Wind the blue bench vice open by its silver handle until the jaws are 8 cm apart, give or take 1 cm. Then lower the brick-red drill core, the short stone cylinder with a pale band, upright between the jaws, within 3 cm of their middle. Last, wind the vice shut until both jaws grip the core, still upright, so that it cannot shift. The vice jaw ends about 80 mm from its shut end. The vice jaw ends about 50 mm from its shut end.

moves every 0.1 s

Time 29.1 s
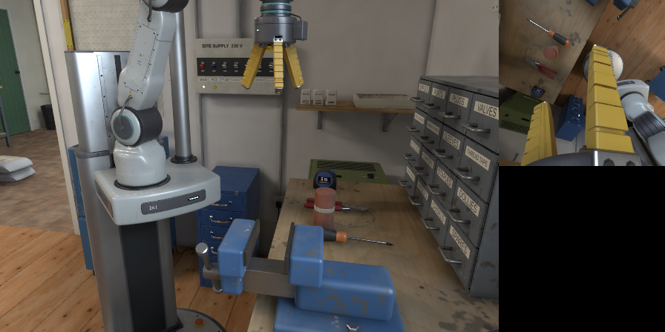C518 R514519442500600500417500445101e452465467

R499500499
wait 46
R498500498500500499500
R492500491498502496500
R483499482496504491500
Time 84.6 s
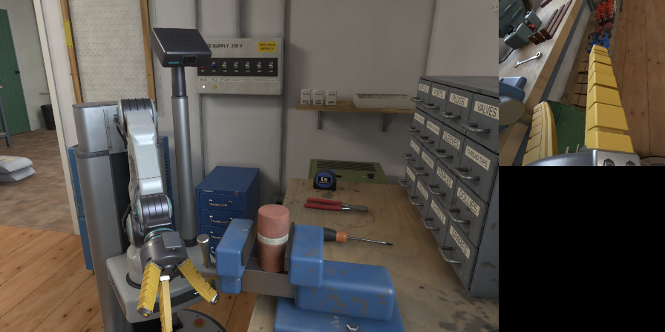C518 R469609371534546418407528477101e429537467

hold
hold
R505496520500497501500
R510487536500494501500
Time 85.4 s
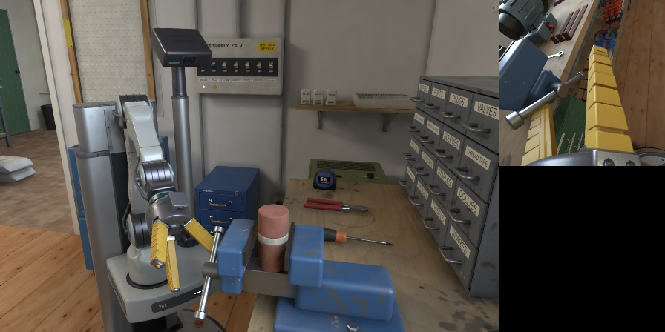C518 R472591381538547421408526471100e422537484

R495468469499505499500
R491485459500507499500
R490510457500507499500
R491528461500506499500
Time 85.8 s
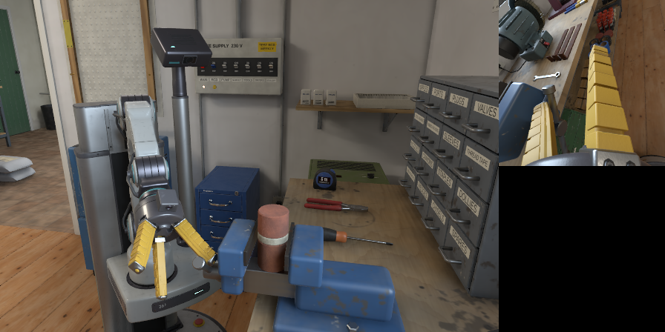C518 R469588366532546417406526478101e426536476

R494544477
R497551495
R502549516500498500500
R507539532500495500500
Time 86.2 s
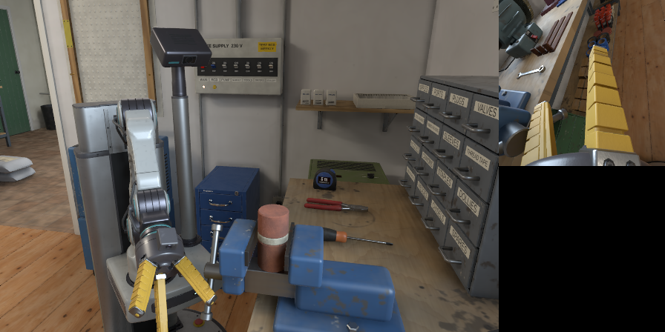C518 R469605366533545417406528478100e429537465

R511521543501493501500
R512499545501492502500
R511478538500493502500
R509464527500494502500
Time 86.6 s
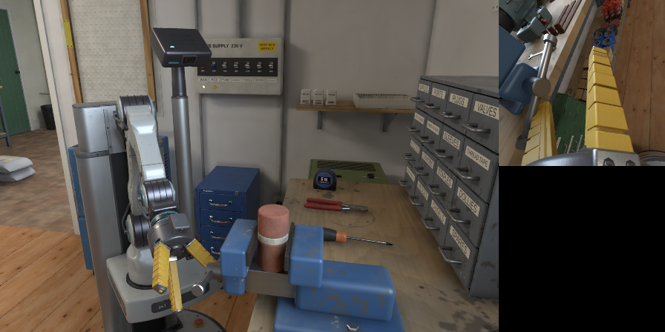C518 R473601381539547421408528471098e425536477

R504454508499497501500
R500454490500501500500
R496465472500504499500
R493481461500506499500
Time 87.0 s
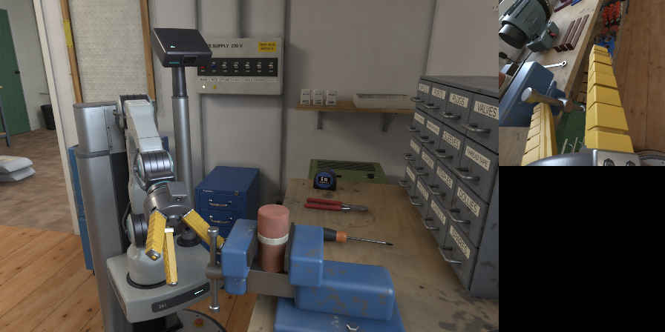C518 R472585374536547420407526473101e423536482

R492498463500506499500
R493507472500504499500
R495508484500503499500
R496506493
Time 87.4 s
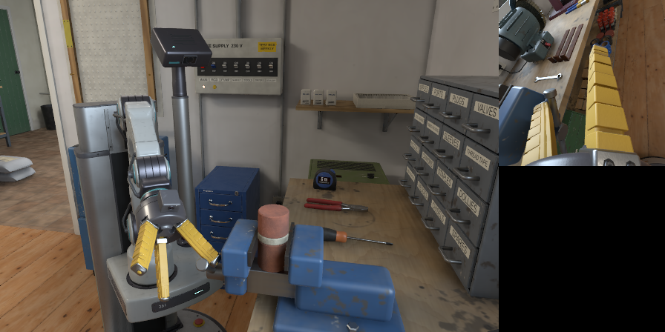C518 R471585365533546418406527477101e426536474

hold
hold
hold
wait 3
R496506495
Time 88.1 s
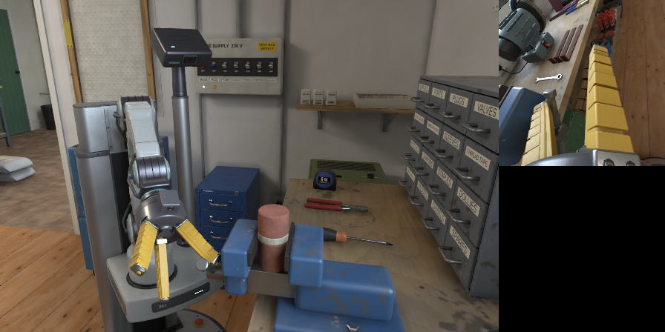C518 R471585365533546418406527477101e426536474

R495508494
R495509492
R494510492
R494511492501502501500
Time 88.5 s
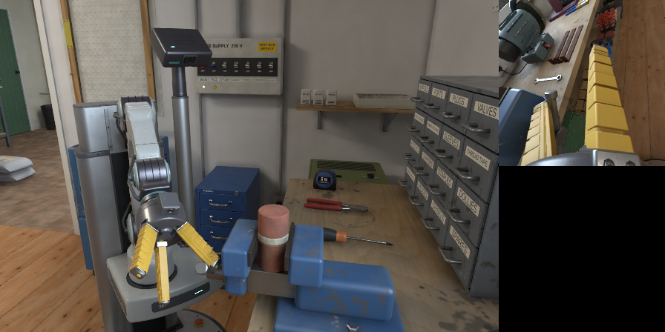C518 R471586364533545417407527477101e427536472

R493513492
R493514491
R492515491
R491517491
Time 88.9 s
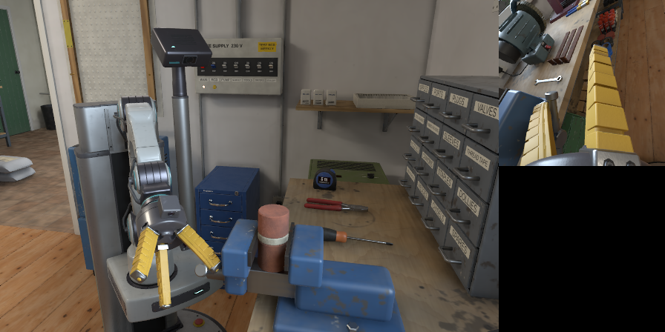C518 R471587363534544417407528478101e427537471

R499500499500500500500
hold
R496499498500500501500
R496503498
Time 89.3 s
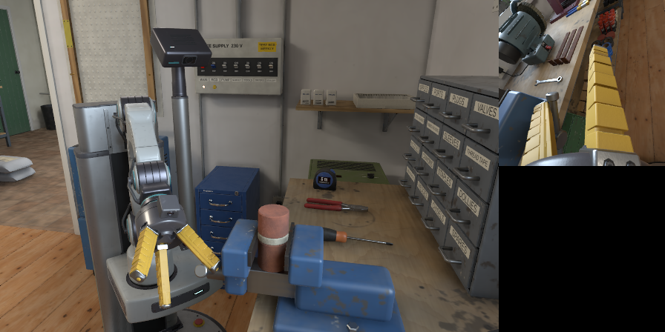C518 R471587363534544417407529478101e427537471

hold
hold
hold
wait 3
R498503500501500501500
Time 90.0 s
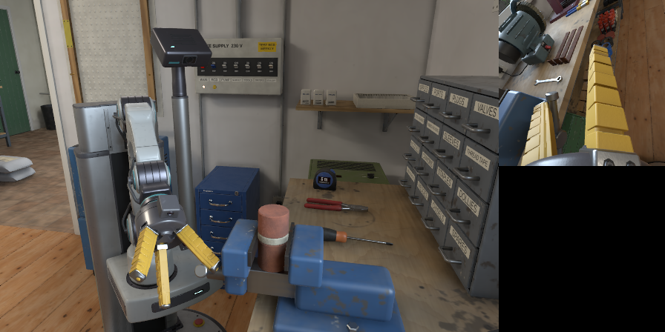C518 R471587363534544417407528478101e427537471

R496504500
R494506500501500502500
R494508500502500502500
R494510499
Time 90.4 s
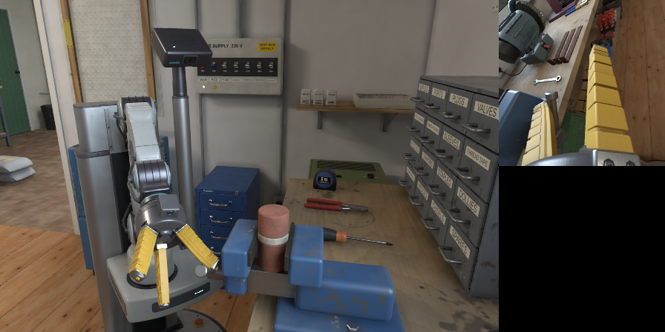C518 R471587364533545417407528478101e427537472

R494511497
R494512496501500502500
R494513496
hold
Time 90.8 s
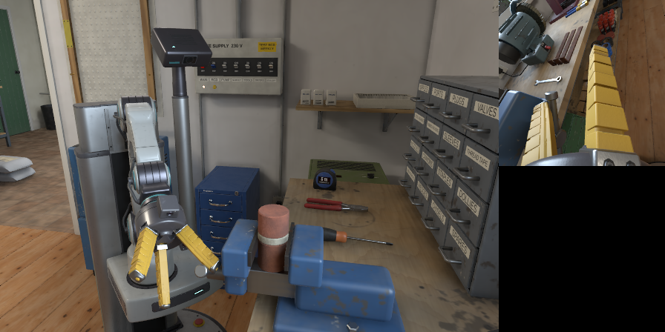C518 R471587363533544417407529478101e427537471

R493513496
hold
R492513495
hold
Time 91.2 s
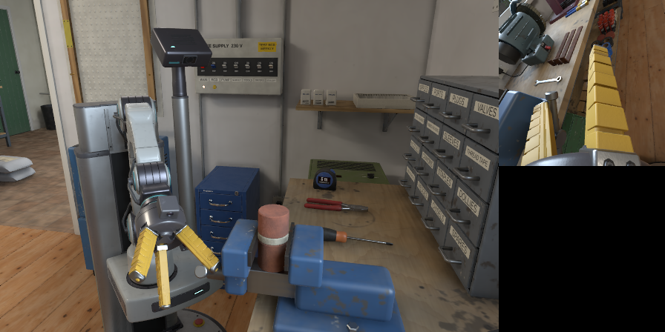C518 R471587363533544417407529478101e427537471

R492513495
hold
hold
R491513495
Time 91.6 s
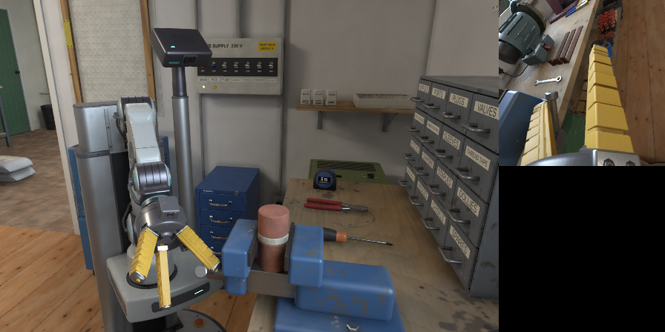C518 R471587363533544417407529478101e427537471

R491514495502501504500
hold
hold
hold
R491514495
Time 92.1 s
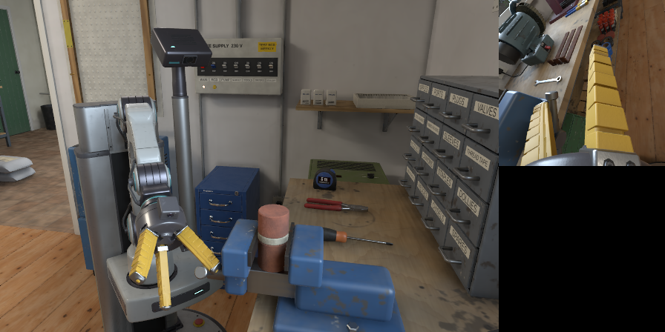C518 R471587363533544417407530478101e427537471

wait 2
R491514495
hold
R491514495
hold
R491514495
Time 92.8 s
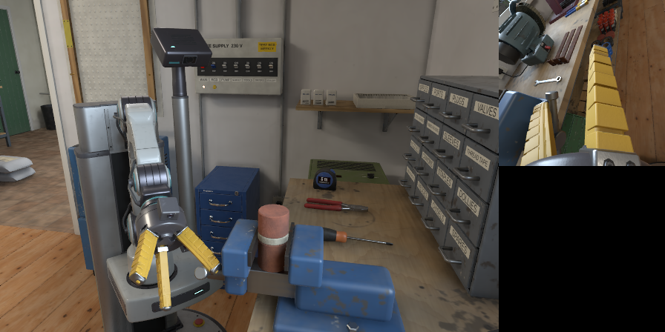C518 R471588363533544417407530478101e428537471

R491515495
hold
hold
hold
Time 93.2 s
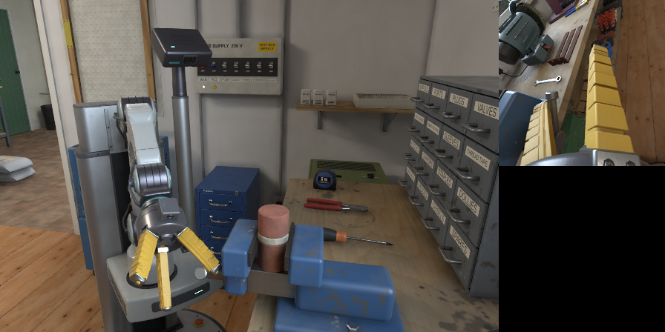C518 R471588363533544417407530478101e428537470

R490515494
hold
hold
hold
R490515495
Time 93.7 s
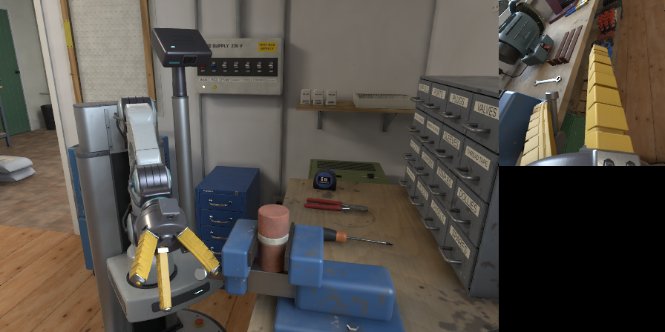C518 R471588363533544417407530478101e428537470

hold
hold
R490516494
hold
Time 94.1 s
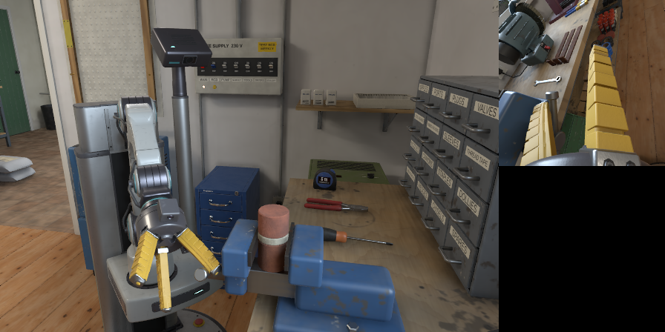C518 R471588363533544417407530478101e428537470

hold
hold
hold
R490516494
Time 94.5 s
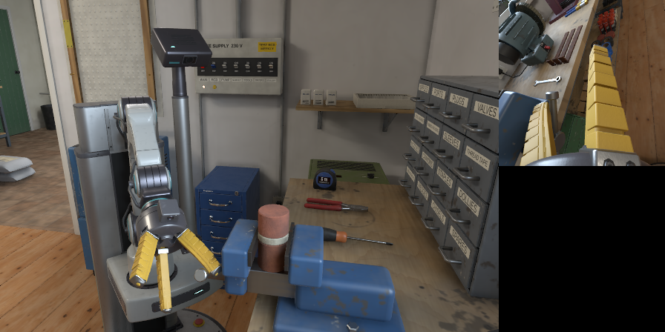C518 R471588363533544417407530478101e428537470

hold
hold
R489516495
hold
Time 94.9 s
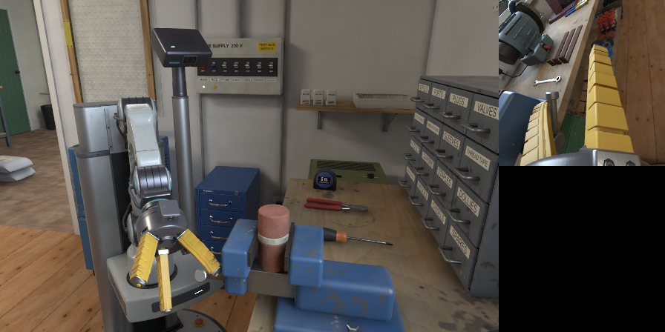C518 R471589363533544417407530478101e428537470

R499501498500500500500
hold
hold
hold
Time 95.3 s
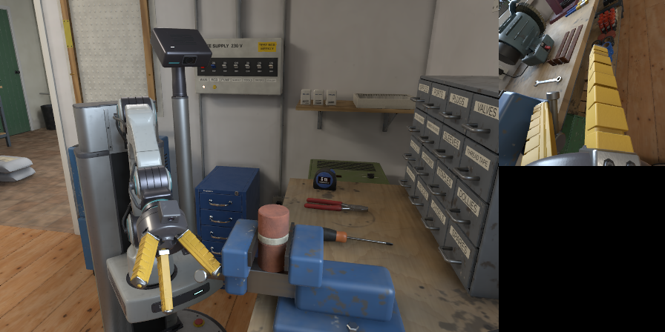C518 R472589362534544417407531478101e428537470

R497501498
hold
hold
R498501499
hold
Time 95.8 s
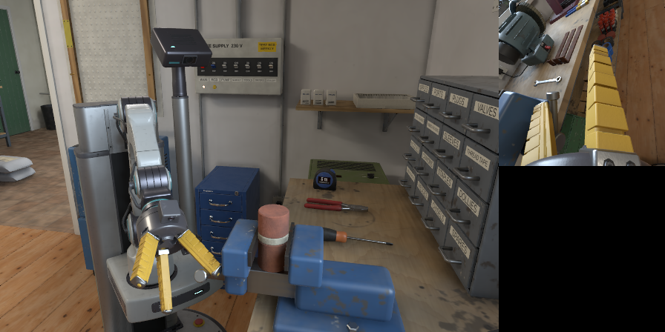C518 R472588362534544417407530478101e428537470

hold
hold
R496502499501500501500
R494503499502500502500
R492504499502500503500
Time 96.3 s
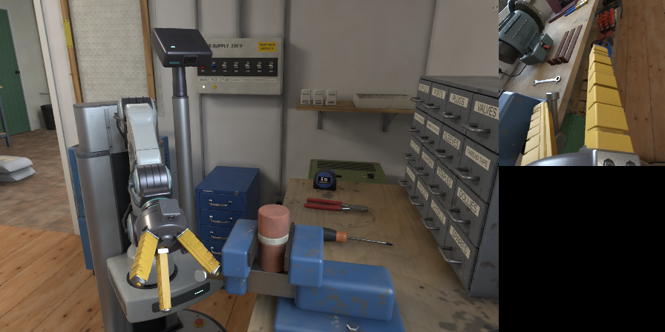C518 R471588362533545417407529478101e428537470

R491506499502500503500
R491508499
R492510498
R491512496501501501500
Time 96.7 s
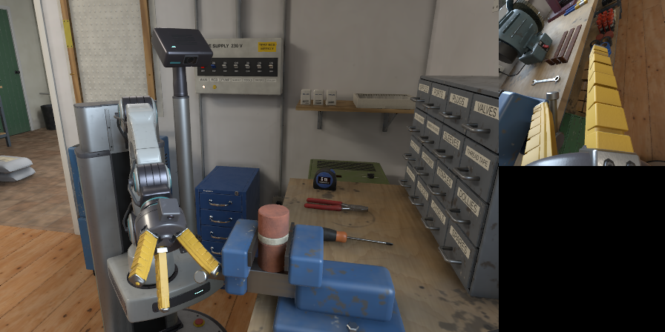C518 R471588363533545417406528478101e428537470

R491513496
R491513496502501502500
R498501498500500500500
R498500498
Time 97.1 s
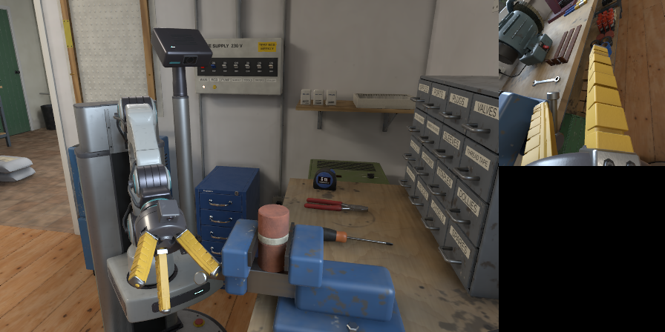C518 R471589362533545417407529479101e428537470

hold
hold
hold
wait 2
R498502499
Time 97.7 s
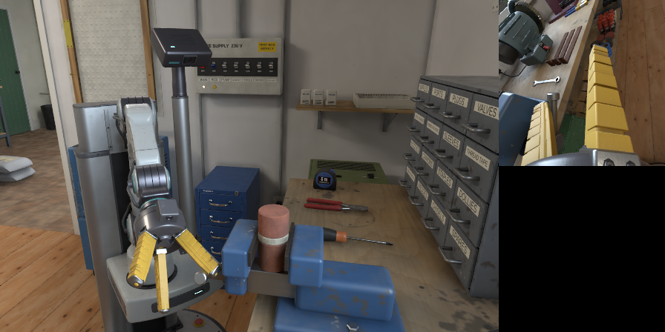C518 R471588362533544417407529478101e428537470

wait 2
R497503499501500501500
R496504500502500502500
R494506501502500503500
R493508500
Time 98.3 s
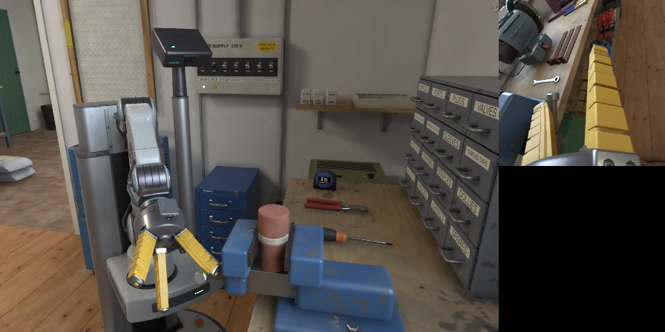C518 R471588362533545417406528478101e428537470

R494510499
R494512498
R494514497502500502500
R494514497
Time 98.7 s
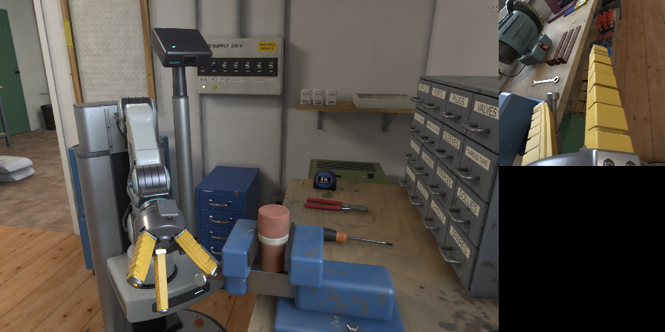C518 R470589362532545417406528479101e428537470

R494513497502500503500
hold
R493513497
hold
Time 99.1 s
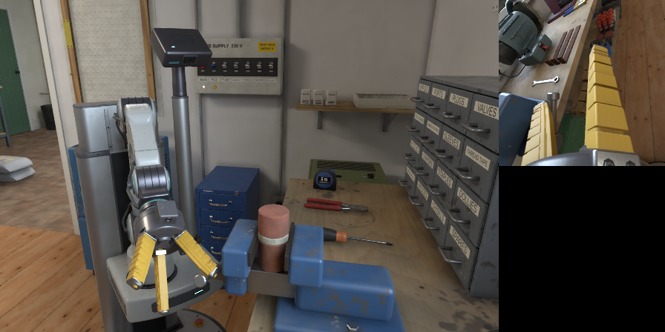C518 R470589362533545417407529479101e428537470

hold
R493513497
hold
R493513497
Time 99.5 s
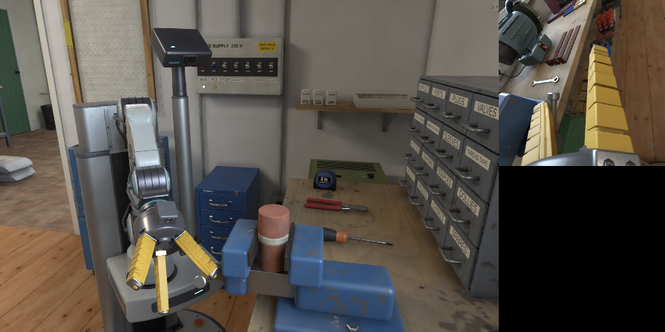C518 R470589362533545417407529479101e428537469

hold
R493513496
hold
R493513496
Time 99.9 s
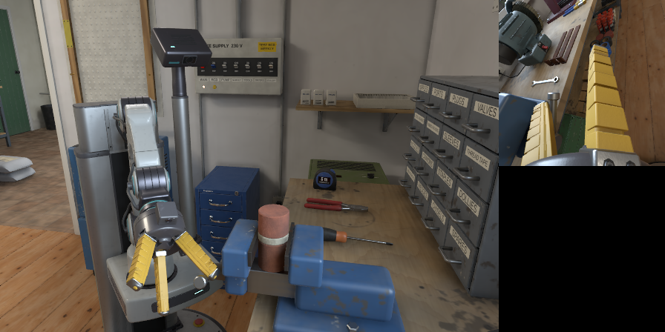C518 R470589362533545417407529479101e428537469

hold
R492513497
hold
R493513497
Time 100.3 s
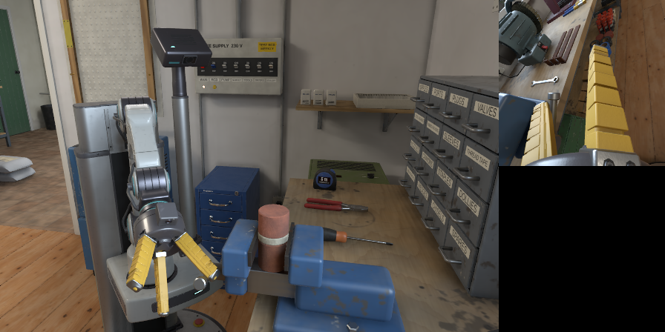C518 R470590362533545417407529479101e428537469

R493513497
R493513497
hold
R493513497
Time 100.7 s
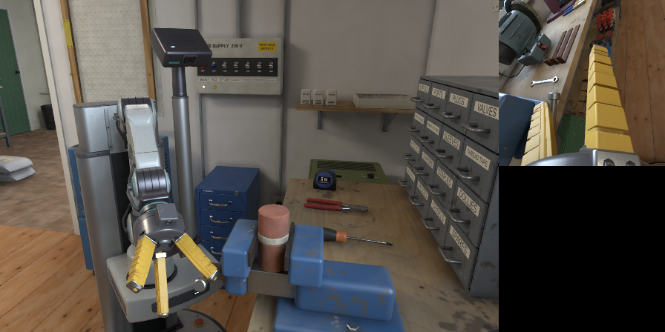C518 R470590362532545417407529479101e428537469

hold
hold
hold
R493513497
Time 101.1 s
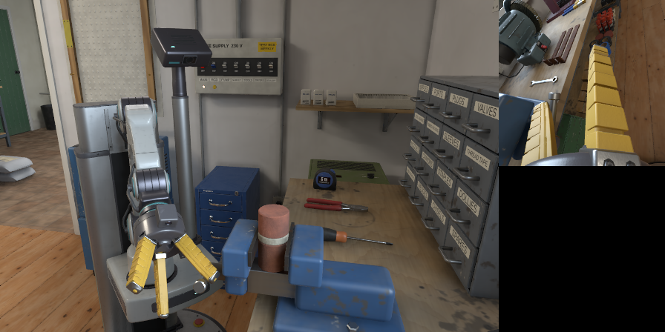C518 R470590361532545417407529479101e428537469

hold
hold
hold
hold
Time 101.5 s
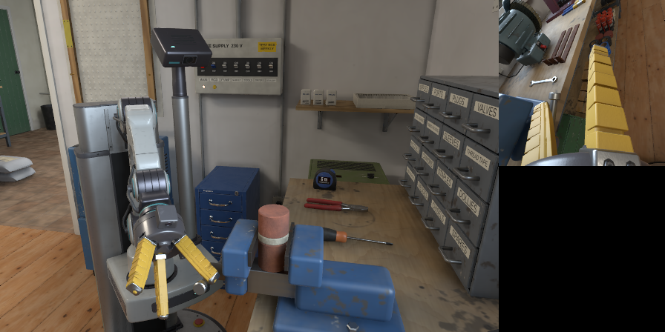C518 R470591361532545417407529479101e428537468

R493512498
hold
R493512498
hold
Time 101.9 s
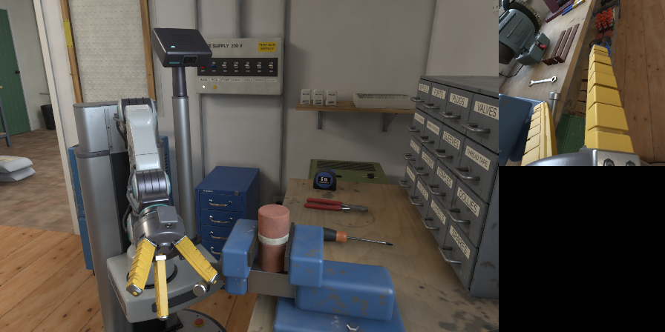C518 R470591361532545417406529479101e428537468

hold
R493511498
R493511498
R493511498
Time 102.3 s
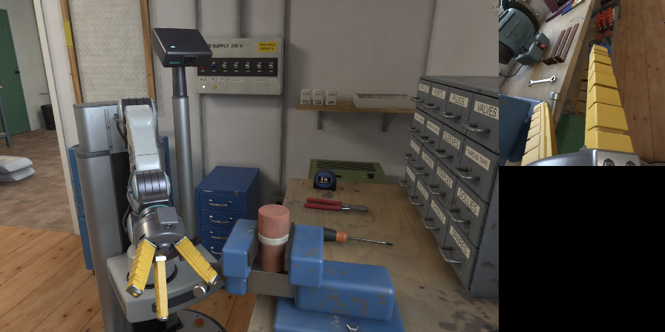C518 R470591361532545417406529480101e428537468

hold
hold
R493511498
hold
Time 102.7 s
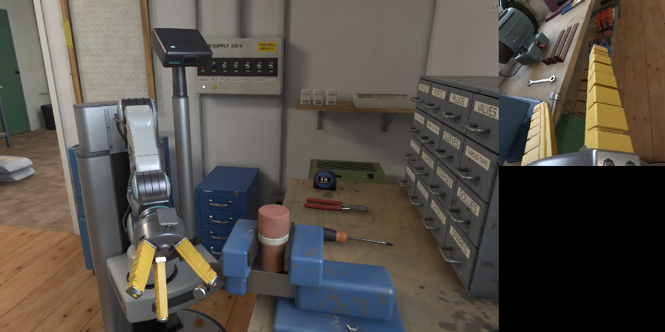C518 R470592361532545417406528480101e429537468

hold
hold
hold
hold
